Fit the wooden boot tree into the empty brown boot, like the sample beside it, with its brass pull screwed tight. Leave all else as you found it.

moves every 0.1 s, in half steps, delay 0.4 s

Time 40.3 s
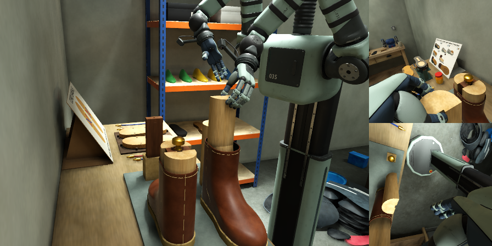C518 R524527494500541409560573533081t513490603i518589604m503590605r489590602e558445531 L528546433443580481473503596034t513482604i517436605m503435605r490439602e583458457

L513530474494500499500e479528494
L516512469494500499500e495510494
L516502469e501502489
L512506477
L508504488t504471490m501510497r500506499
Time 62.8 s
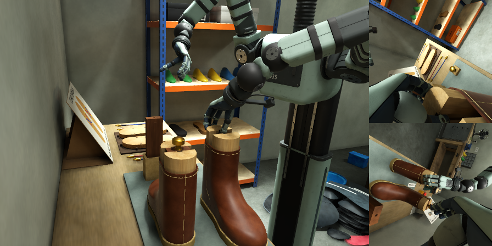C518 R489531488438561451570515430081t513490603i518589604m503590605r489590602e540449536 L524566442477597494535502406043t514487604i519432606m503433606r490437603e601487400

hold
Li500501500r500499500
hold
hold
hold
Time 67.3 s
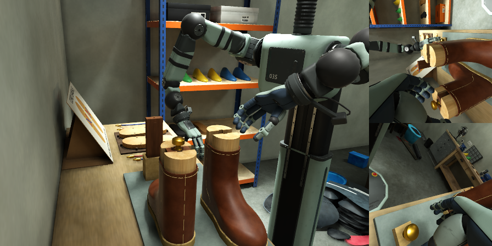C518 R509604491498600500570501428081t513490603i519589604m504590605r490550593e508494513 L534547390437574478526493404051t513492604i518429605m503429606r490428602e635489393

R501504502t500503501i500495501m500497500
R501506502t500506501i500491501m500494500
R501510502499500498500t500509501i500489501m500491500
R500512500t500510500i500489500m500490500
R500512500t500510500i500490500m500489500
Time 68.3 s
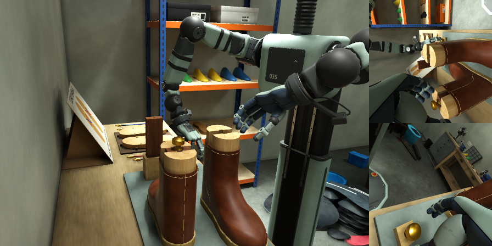C518 R509607491499600500570500428058t513503604i520572605m505575605r491534556e507497513 L534547390437574478526493404051t513492604i518429605m503429606r490428602e635489393

R501510502t501517498i500493499m500492498r500500498
R501510502t500501500i500499500m500498500r501500500
R501510502t500505499i500496499m500496499r501500500
R501510502t499494501i500502500m500502501r500500501
R501510502
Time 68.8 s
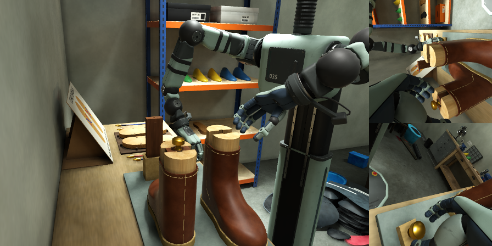C518 R509610491499600500570500428041t513513604i520565606m505566605r491534556e506500512 L534547390437574478526493404051t513492604i518429605m503429606r490428602e635489393

R501510502
R500508503
R501506504
R501504504
L501498504
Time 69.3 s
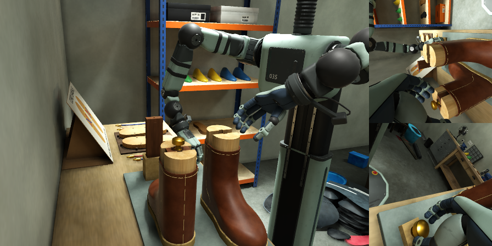C518 R509613490499600500570500428037t512515605i520564605m505564605r492534556e506503512 L534547390437574478526493404051t513492604i518429605m503429606r490428602e635489393

hold
R501498502t500504500i500499500m500498500
Rt500507500i500496500m500495500
Rm500495500
Rt500505499i500496500m500495500
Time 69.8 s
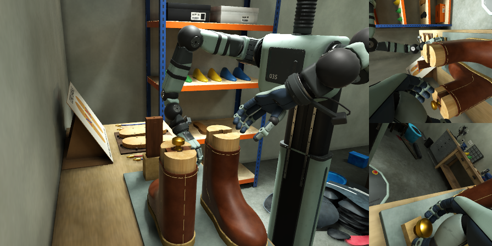C518 R509614491499600500570500428038t512514605i520564605m505564605r492534556e505504512 L534547390437574478526493404051t513492604i518429605m503429606r490428602e635489393

Rt500501499i500496500m500496500
Ri500496500
Rt501511497m500495498r500500499
Rt502524493i499492498m500491496r500500497
Rt503531488i499488496m499487494
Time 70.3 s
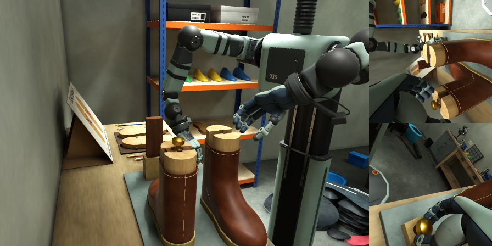C518 R509614491499600500570500428026t512520604i520559605m505558606r492534556e505504512 L534547390437574478526493404051t513492604i518429605m503429606r490428602e635489393

Rt503527490m499488495
Rt503524491r500500498
Rt502521493i498490497m500489496r500500498
Rt502518494i498492498m500491497r500500498
Rt502516496i499493499m500493498r500500498
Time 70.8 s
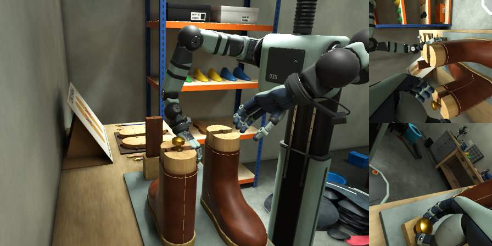C518 R509614491499600500570500428022t513523604i520558605m505557605r492534553e505504512 L534547390437574478526493404051t513492604i518429605m503429606r490428602e635489393

Rt501513497i499494499m500494498r500500498
R503500500t501512497r500501498
Rt501510497i499496498m500495498r500501498
Rt501509498i500496499m500496499
Ri500497499r500501499
Rt501514497i500495499m500494498r500501499
Rt501516496i499494499m500493498
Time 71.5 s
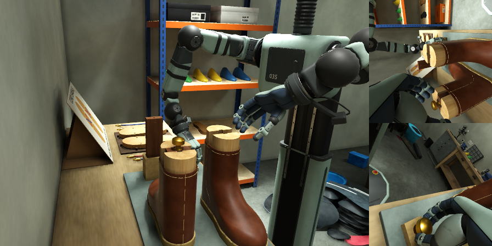C518 R509614491499600500570500428023t513522604i519558605m505557605r492534549e505504512 L534547390437574478526493404051t513492604i518429605m503429606r490428602e635489393

R504488502r500501499
R504466502t501515496m500494498
R499440498497498500500t501513497
R493416498497494500500t501512497i499495499m500495498
R487416497500486500500t501510497
R486432496500474500500t500509498i500496499m501496498
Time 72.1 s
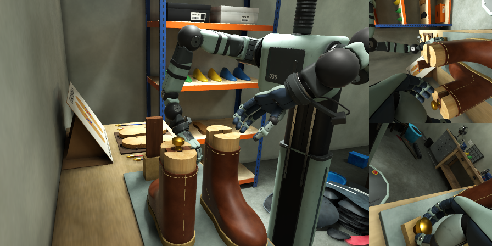C518 R510613491499600500570500428023t512522604i520558605m505557605r492536547e506501512 L534547390437574478526493404051t513492604i518429605m503429606r490428602e635489393

R486448496500464500500
R485452497500460500500
R485452497500460500500t501511498i499495499m500495499
R486452496500460500500t501511497
R488452494500460500500m499494498
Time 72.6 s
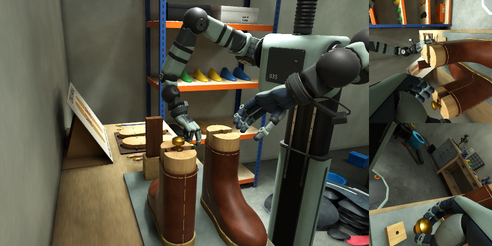C518 R507594489499600499579500439024t512522604i520558605m505557605r491536547e511487512 L535547390437574478526493404051t513492604i518429605m503429606r490428602e635489393

R486452496500460500500t501510497
R485452497499460498500t501509498m500495498
R485452497499460498500
R483454495500462500500t501511497m500494498
R483454495500462500500
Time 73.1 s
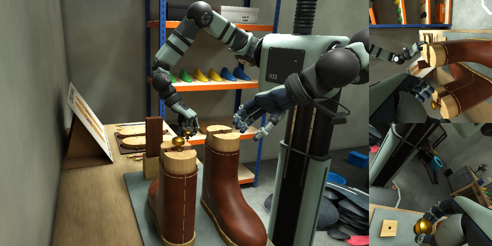C518 R503582488499600499596500471023t512522604i520559605m505557605r491536547e514483511 L534547390437574478526493404051t513492604i518429605m503429606r490428602e635489393

R483456495500460500500
R481456495500460500500
R479456494500460500500
R477456493497462500500
R477460493497462500500e478518523
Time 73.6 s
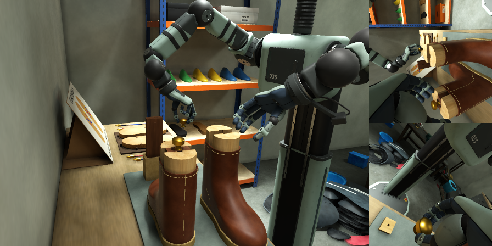C518 R499570486500600499600500507023t512522604i520558605m505557605r492536547e513483513 L534547390437574478526493404051t513492604i518429605m503429606r490428602e635489393

R474462493500462500500e481520515
R472464492500460500500
R468466490500460500500e494522492
R464472488500460500500e502520480
R463478486500460500500e507522471
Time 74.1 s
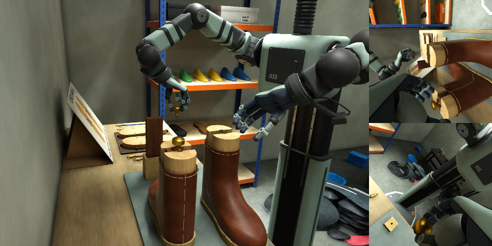C518 R492558483501600498591500542023t512522604i520558605m505557605r491536547e508486518 L534547390437574478526493404051t513492604i518429605m503429606r490428602e635489393

R460488486500462500500e508530465
R459496484500462503500e511534460
R464504488498468501500e511532463
R472508492498478501500e507532468
R483514495e504528479
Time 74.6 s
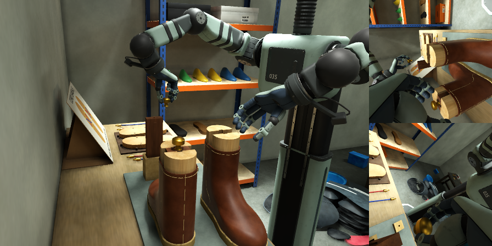C518 R483551479502600499570500572023t512522604i520558605m505557605r491536547e509491513 L534547390437574478526493404051t513492604i518429605m503429606r490428602e636489393

R493522501501496502500e503524485
R498524504
R504520505
R504512505498500501500
hold
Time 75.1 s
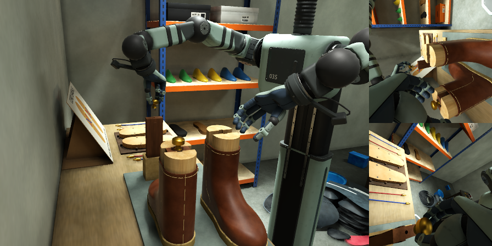C518 R475553476501600499554500584023t512522604i520558605m505557605r492536547e511497507 L534547390437574478526493404051t513492604i518429605m503429606r490428602e636489393

hold
hold
hold
hold
R502498509
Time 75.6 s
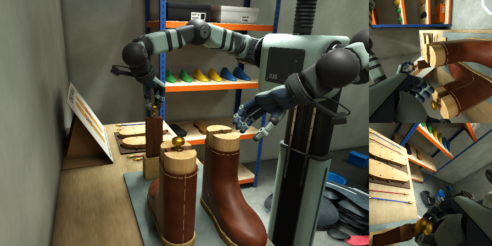C518 R475557476501600499553500585023t512522604i520558605m505557605r491536547e511498506 L534547390437574478526493404051t513492604i518429605m503429606r490428602e636489393

hold
Ri499494498
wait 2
R505502503t502513497i499493499
R505504503t502515496i499493498m500493497
R505504503m500493498
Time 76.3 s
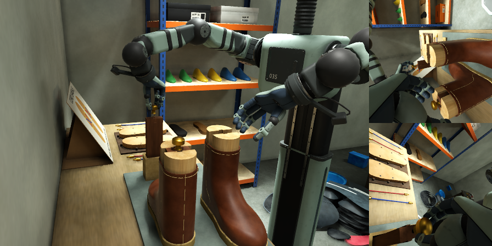C518 R475557476501600499553500584023t512522604i520558605m505557605r491536547e511498506 L534547390437574478526493404051t513492604i518429605m503429606r490428602e636489393

R503504503t501514496
R503504503m500494498
R501504504
R502504506
R502504506
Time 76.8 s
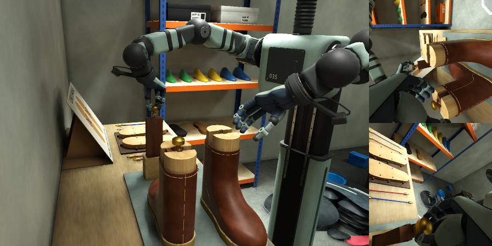C518 R475558476501600499553500584023t513522604i520558605m505557605r492536547e511498506 L534547390437574478526493404051t513492604i518429605m503429606r490428602e636489393

hold
hold
R503498503
hold
R503498503500502500500
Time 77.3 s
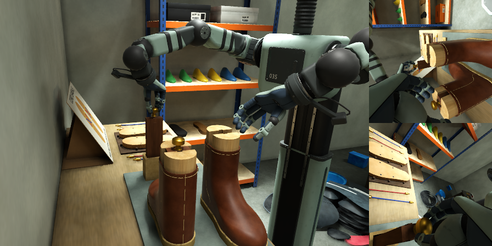C518 R475560476501600499553500584023t513522604i520558605m505557605r492536547e511499506 L534547390437574478526493404051t513492604i518429605m503429606r490428602e636489393

R504502505500516500500
R502504506500536500500
R502504506500568500500
R501500504502596499500
R502500506502610499500
R502500506502612499500
R504500505502614499500
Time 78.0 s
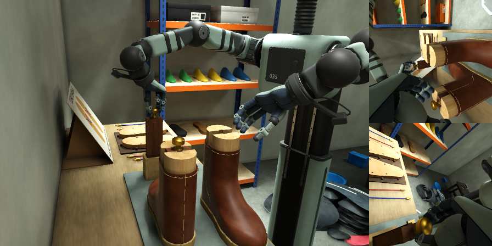C518 R475560476500600499574500567023t512522604i520558605m505557605r491536547e508500509 L535547390437574478526493404051t513492604i518429605m503429606r490428602e636489393

R503500503502614499500
R503500503500612500500t503515496m500492498
R503500503500612500500
R503500503502612499500e498476605
R501500502502612499500
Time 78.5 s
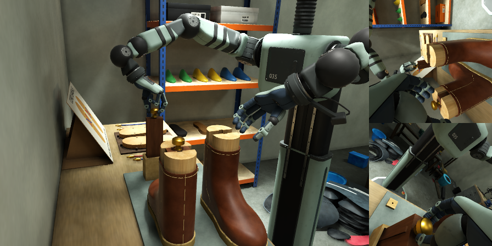C518 R475560476501600500596499471023t511522604i520558605m505557605r491536547e502491528 L534547390437574478526493404051t513492604i518429605m503429606r490428602e636489393

R501500502503614500500
R501500502502614499500t503514496m500493497
R504500502502614499500
R503500500503614500500
R503500500503612500500e512474470
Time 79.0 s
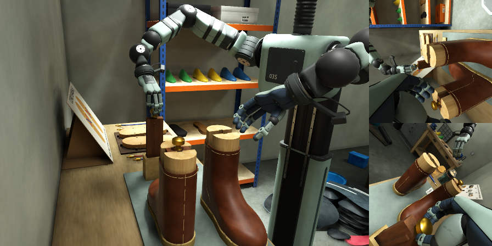C518 R475560476501600500525500403023t512522604i520558605m505557605r492536547e503483554 L534547390437574478526493404051t513492604i518429605m503429606r490428602e635489393

R502500499503612500500t503515496i499492499
R502500499503614500500
R502500499503614500500
R503500500503614500500
R501502502503614500500t503514496i498493498m500494498
